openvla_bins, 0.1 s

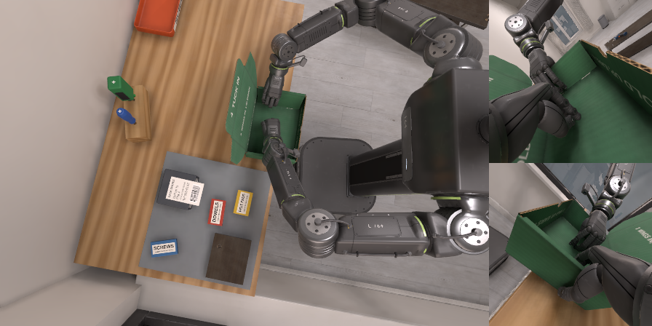R 112 -244 1063, -4 18 98, -21 96 -18, 31, tips 13 20 105, 18 63 105, 4 66 105, -11 65 103, -23 67 92. L 105 -128 1059, -3 -5 100, -1 100 5, 0, tips 11 -39 98, 20 -36 103, 3 -40 103, -11 -42 102, -23 -44 92. Base. Camera 1865, 2 -13 -99

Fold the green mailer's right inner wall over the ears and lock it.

128 128 128 128 128 128 52 128 134 126 128 125 128 128 126 128 128 127 128 128 128 128 128 128 128 128 128 128 0 128 128 128 128 128 128 128 128 128 128 128 128 128 128 128 128 128 128
